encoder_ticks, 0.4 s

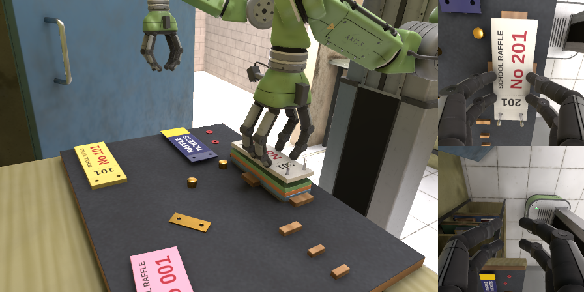R joints 32 -20 81 51 118 158 -101, 422 -380 1016, 0 14 -99, -100 -5 0, 23, tips 18 -20 147, 18 20 147, -18 20 147, -18 -20 147. L joints -8 -33 75 70 123 145 132, 422 145 976, 0 -1 -100, -100 -2 0, 41, tips 19 28 145, 18 -29 146, -18 -29 146, -18 31 146. Torso joints 805. Base. Camera 786 543 1235, -48 -77 -43, -86 50 6
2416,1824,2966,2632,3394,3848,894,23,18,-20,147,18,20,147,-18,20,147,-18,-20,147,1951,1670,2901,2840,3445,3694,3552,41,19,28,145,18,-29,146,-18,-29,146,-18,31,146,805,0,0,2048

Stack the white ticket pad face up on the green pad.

2416,1824,2966,2632,3394,3848,894,23,18,-20,147,18,20,147,-18,20,147,-18,-20,147,1951,1680,2873,2851,3461,3674,3567,27,19,20,144,18,-13,142,-18,-13,141,-18,13,141,805,0,0,2048
